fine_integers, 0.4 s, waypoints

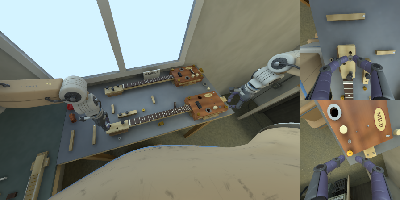R 267 -589 103, 0 0 -100, 89 -45 0, 25, tips 0 -21 146, 0 21 146. L 330 168 82, 0 0 -100, 100 2 0, 10, tips 0 14 145, 0 -12 146. Base. Head -14 57. Camera 83 -20 647, 52 -13 -84, -25 -97 0
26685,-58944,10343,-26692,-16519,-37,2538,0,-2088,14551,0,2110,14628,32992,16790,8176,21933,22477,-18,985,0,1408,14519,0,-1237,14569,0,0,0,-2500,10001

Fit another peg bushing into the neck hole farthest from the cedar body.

26696,-58939,10340,-26691,-16519,-41,2553,0,-2078,14548,0,2083,14620,33091,16825,6655,21977,22520,98,0,0,515,14173,0,118,13967,9,1,4,-2489,9997
